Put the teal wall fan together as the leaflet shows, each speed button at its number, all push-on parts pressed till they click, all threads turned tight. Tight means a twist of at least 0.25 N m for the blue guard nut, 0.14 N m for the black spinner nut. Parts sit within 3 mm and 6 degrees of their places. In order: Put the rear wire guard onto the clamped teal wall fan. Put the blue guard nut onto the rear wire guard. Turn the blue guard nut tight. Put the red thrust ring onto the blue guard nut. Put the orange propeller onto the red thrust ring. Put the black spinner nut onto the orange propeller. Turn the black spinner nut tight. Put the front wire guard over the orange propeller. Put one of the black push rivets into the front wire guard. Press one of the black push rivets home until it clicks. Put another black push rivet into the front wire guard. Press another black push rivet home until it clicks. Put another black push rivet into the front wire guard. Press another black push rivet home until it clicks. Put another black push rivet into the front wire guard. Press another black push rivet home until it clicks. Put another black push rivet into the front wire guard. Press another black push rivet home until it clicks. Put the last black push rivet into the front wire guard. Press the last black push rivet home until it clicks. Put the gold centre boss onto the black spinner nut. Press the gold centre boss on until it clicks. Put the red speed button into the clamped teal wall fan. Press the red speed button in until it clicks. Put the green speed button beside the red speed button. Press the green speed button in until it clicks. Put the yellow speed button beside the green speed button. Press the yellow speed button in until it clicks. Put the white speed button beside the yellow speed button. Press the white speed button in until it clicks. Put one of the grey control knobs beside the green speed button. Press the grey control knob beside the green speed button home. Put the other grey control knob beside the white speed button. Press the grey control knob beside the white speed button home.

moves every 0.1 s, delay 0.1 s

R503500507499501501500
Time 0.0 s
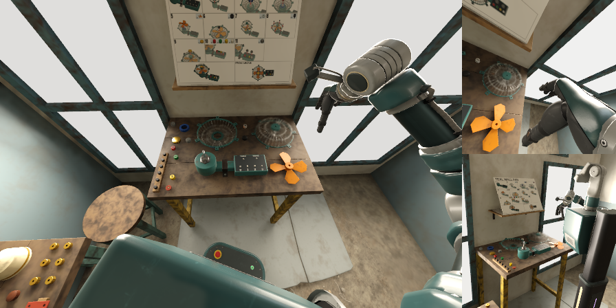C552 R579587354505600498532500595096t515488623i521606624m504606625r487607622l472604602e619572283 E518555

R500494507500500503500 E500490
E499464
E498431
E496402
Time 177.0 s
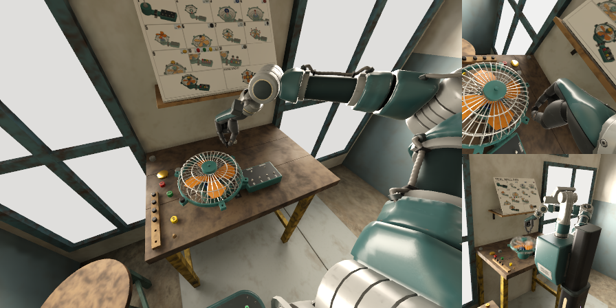C541 R500583359499600498417500556001t515535624i516558626m507544563r490542556l478541551e589534323 E479543

R505526505499505500500
R500515503
hold
hold
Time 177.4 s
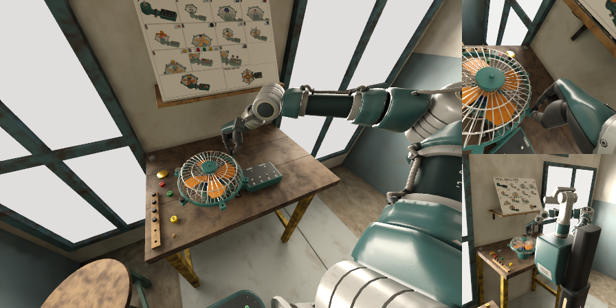C541 R503592360498600498421500562001t515535624i516558626m507544563r490542556l478541551e592539323 E479543

hold
R499501503
R499503504
R500504504
R500503504
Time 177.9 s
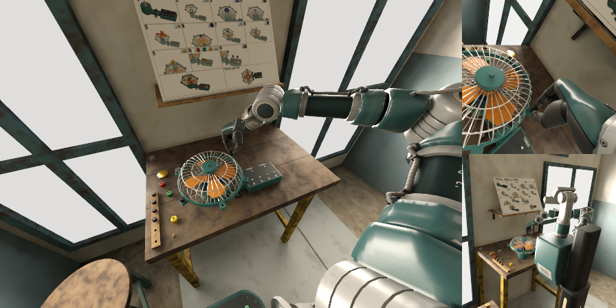C541 R503593361499600498421500562001t515535624i516558626m507544563r490542556l478541551e592540323 E479543

hold
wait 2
R498501502
R497503502
R498504503
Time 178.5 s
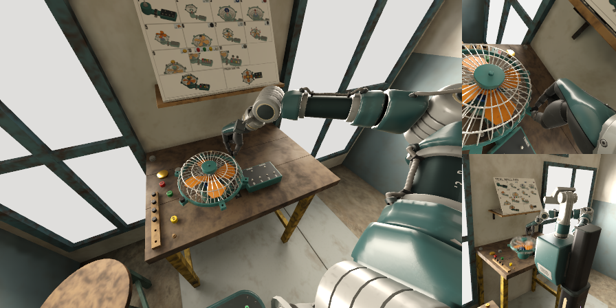C541 R503594361498600498421500562001t515535624i516558626m507544563r490542556l478541551e592540323 E479543

R498503503
R499502503
hold
hold
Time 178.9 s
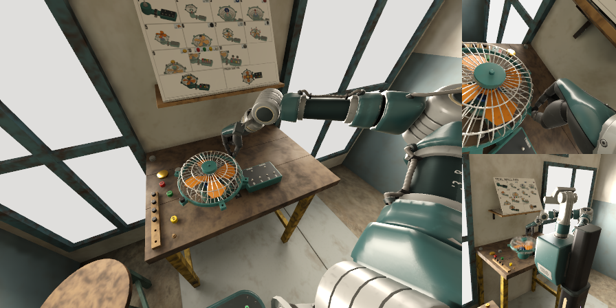C541 R503595361498600498421500561001t515535624i516558626m507544563r490542556l478541551e592540324 E479543

hold
R499501503
R499503502
R499503502
hold
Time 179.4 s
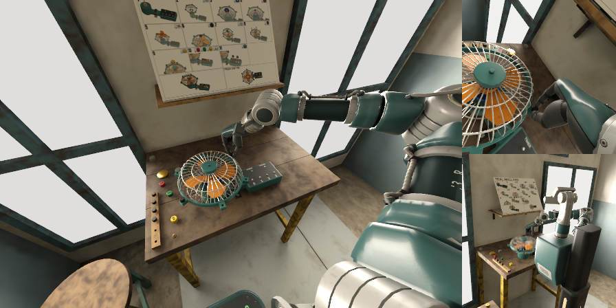C541 R503596361498600498421500561001t515535624i516558626m507544563r490542556l478541551e592541324 E479543

hold
hold
Rt501509497i501491497
R498501502t501500500i500499500
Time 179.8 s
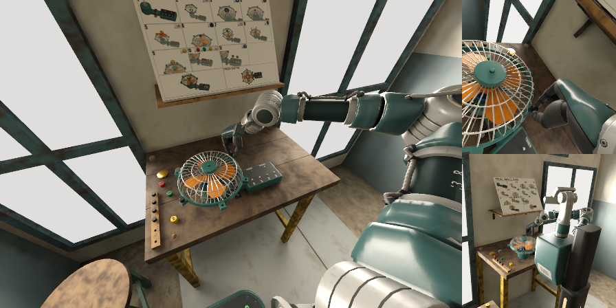C541 R503596361498600498421500561001t515535624i516558626m507544563r490542556l478541551e592541324 E479543

Rt500499500i500501500
R499500503t501499500i500502500
R499497503t501499500i500502500
R499494503t501498500i500502500
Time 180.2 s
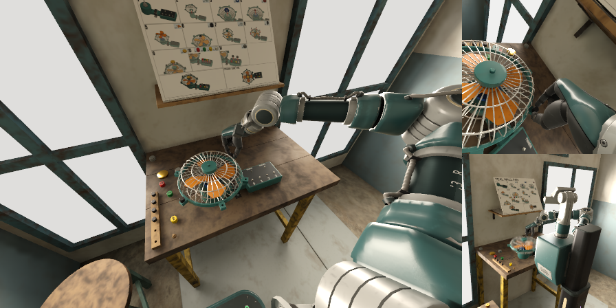C541 R503596361498600498421500561005t514532625i516560626m507544563r490542556l478541551e592541324 E479543

R498491503t500496500i499504500m500500503r500500503l500499502
R497491504t500497500m500499504r500499504l500498505
R492494508m500499508r500498507
R487498511
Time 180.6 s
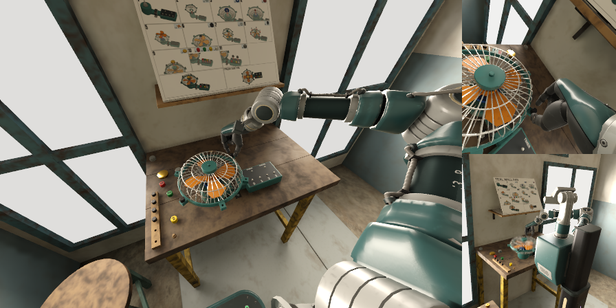C541 R502594361498600498421500561010t515529625i515564626m507544565r490542559l478540554e591540324 E479543

R489501510499500499500i500500499r500499504l501500502
R495503506m500500502
R499506503m500500502r500500502l500500502
R500509502m500500502l500500502
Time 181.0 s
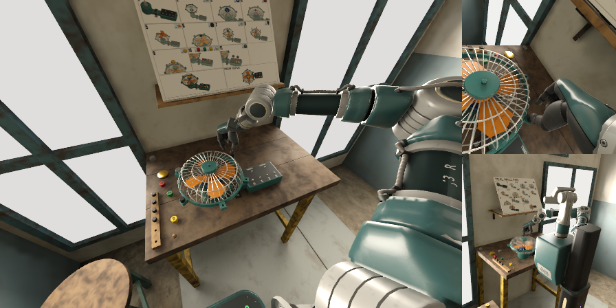C541 R499594363499600498421501561010t515529625i515564625m507543572r491540564l479539557e588539326 E479543

R500512503m499500502
R500514504
R500515505
R501513506t503499500
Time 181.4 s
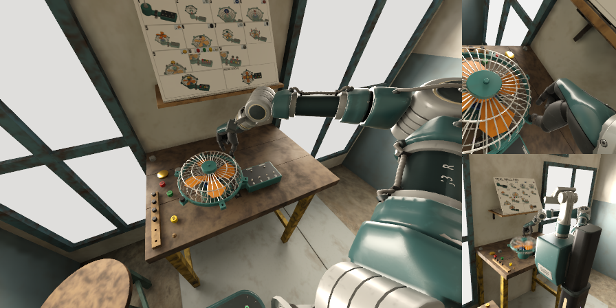C541 R498594363499600498421500561009t513530624i515565625m506543574r490540566l479539559e587539328 E479543

R503506507
R503499508t507499501
R503497507t507499501
Rt506499501
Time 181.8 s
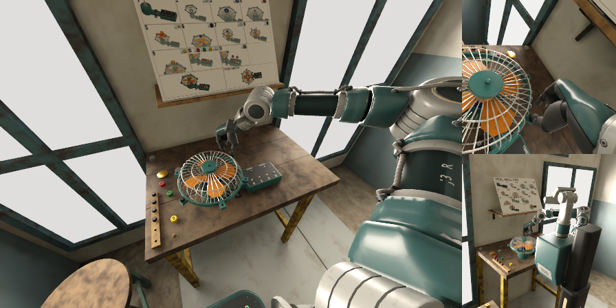C541 R498594363500600497421502561010t515529624i515565625m506543574r490540566l479539559e587539327 E479543

Rt500501500
Rt498501500
hold
hold
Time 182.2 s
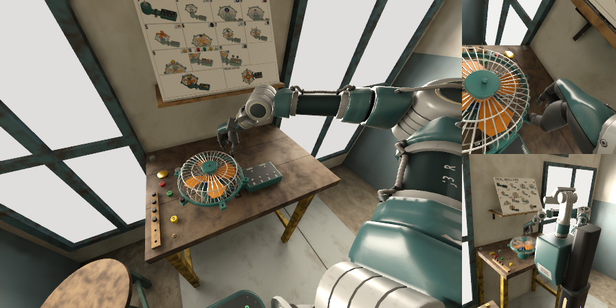C541 R499594363499600498421501562009t516530624i515565625m506543574r490540566l479539559e588539326 E479543

R499499504t499500500
R500499505
hold
hold
hold
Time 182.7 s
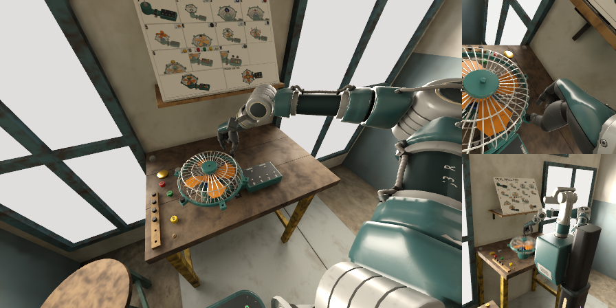C541 R499594364499600498421501562009t515530624i515565625m506543574r490540566l479539559e588539326 E479543

R497487502499501500500t500496500i500503500
R494475501499503500500
R486468498499510499500
R477470493499516499500e508474481
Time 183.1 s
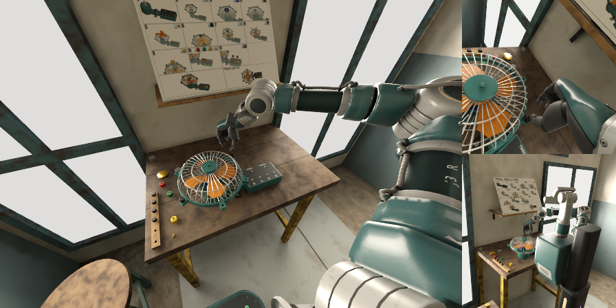C541 R499589363499600498422500563013t515527624i515567625m506543574r490540566l479539559e588538326 E479543

R464475484499522499500e496463485
R456483475499524498500e484456488
R452493468499525498500e472453490
R451500465499525499500e463451489
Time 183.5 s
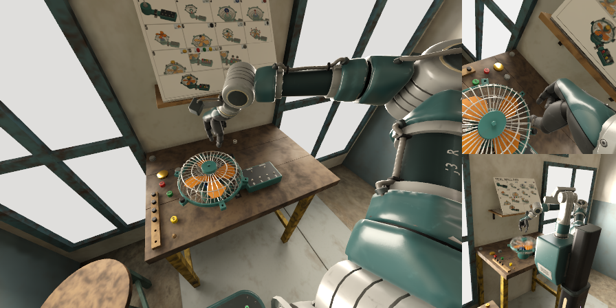C541 R486579357500600498442502581015t515526624i515567625m506543574r490540566l479539559e576526329 E479543

R451505462499524500500e454451486
R451509461499524500500e445453482
R452515460499524500500e437456479
R454521461499524500500e432462475
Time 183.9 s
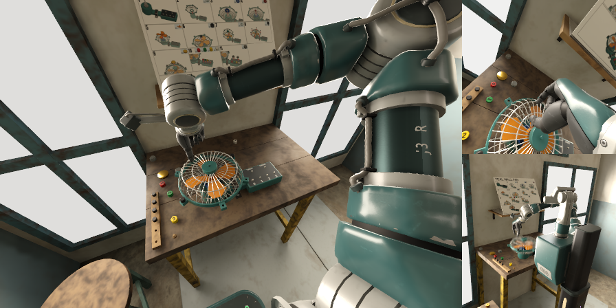C541 R466582339501600498476502597015t515526624i515567625m506543574r490540566l479539559e542510331 E479543

R457529462499523500500e429470472
R460536462500522500500
R462541463500522500500
R465543465500521501500e434508480
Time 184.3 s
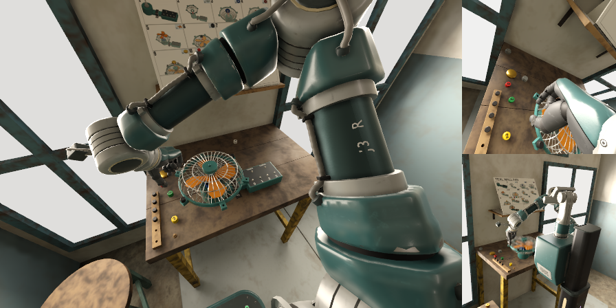C541 R453592325501600499504501600015t515526624i515567625m506543574r490540566l479539559e519509328 E479543

R470544471500518501500e446527493
R476542478500513501500e459537501
R484536488499507501500e473531502
R491529494e484519500
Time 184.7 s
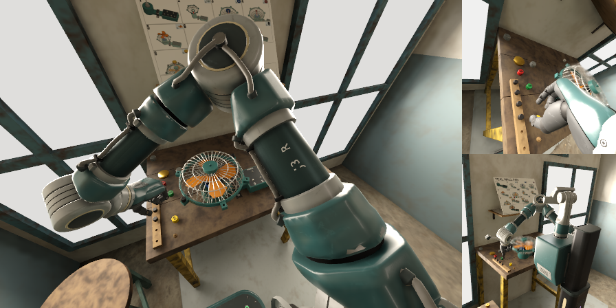C541 R443609314501600500529500596015t515526624i515567625m506543574r490540566l479539559e497525329 E479543

R495517498e491503496
R496508499499500500500
hold
hold
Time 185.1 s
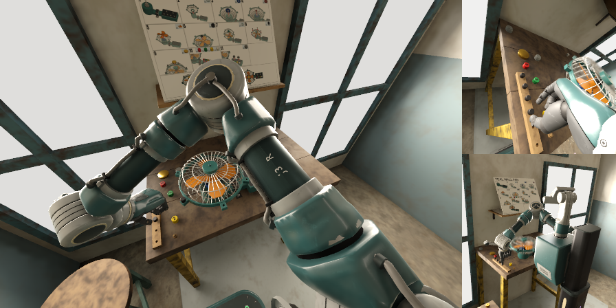C541 R442617312500600500531500595015t515526624i515567625m506543574r490540566l479539559e494535332 E479543

R495504499e492489490
R495506498e492494492
R495509498e491497493
R494511498t500503500i500498500e491498494
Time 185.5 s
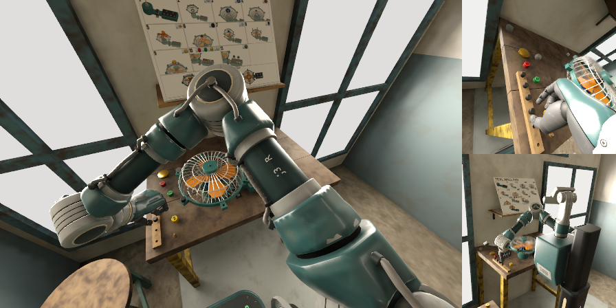C541 R442618312500600500531500595015t515526624i515567625m506543574r490540566l479539559e494537333 E479543

R494510498t500505500i500496500e490500494
R495507498t500505500e491499494
R496504499t500505500i500496500
Rt500504500i500496500
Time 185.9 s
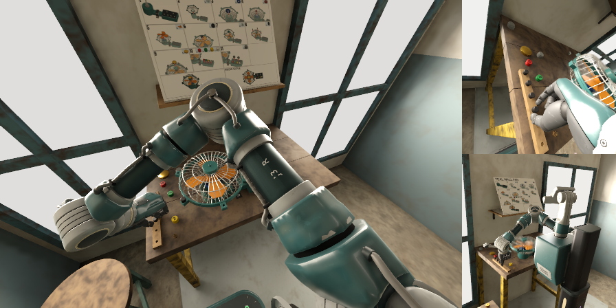C541 R441621311500600500531500595008t515531624i516564625m506543574r490540566l479539559e494542334 E479543

Rt500504500i500496500
Rt500504500i500495500
Rt500499500
Rt500504499i500496499
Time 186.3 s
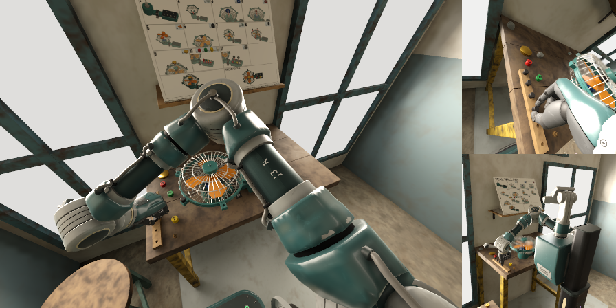C541 R441621311500600500531500595003t515533625i515560626m506543574r490540566l479539559e494543335 E479543

R496503499t501511496i502491496m500500498r500501498l500500498
Rt502518494i503486494m501500497r500500497
Ri503486494l501501497
Ri502485494m500500497r500500497
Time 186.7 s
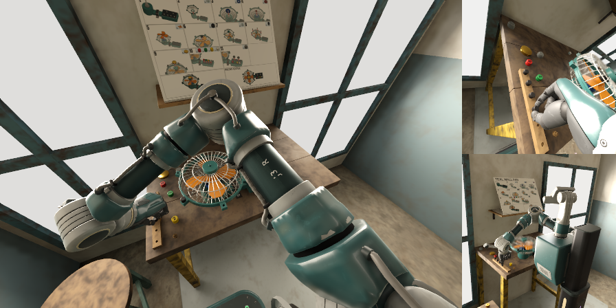C541 R441621311500600500531500595001t515535624i517559625m506543572r491540563l479539557e494543335 E479543

R496500499m500500497r500500497l501501498
R496494499i502486495m500500497l500500498e494490493
R496485500i502486495m500500497r499500497l500500498e499492497
R497476504499500500500e504495501
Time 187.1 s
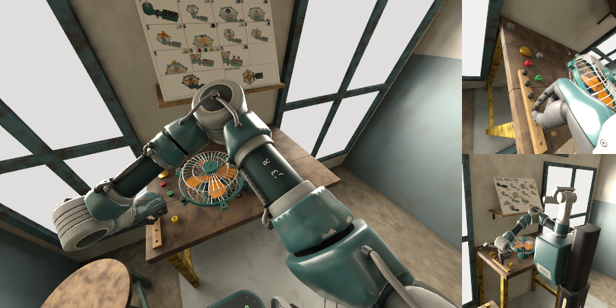C541 R441618311500600500531500595001t515535624i516559625m507543568r490540560l479540554e496544336 E479543

R500468511499498500500m500500497r500501497l500501498e510487502
R506462522500496499500e520460498
R512458533500495499500m500500497l500501498e530440493
R517459539499494500500m500501498r499501499e542443495
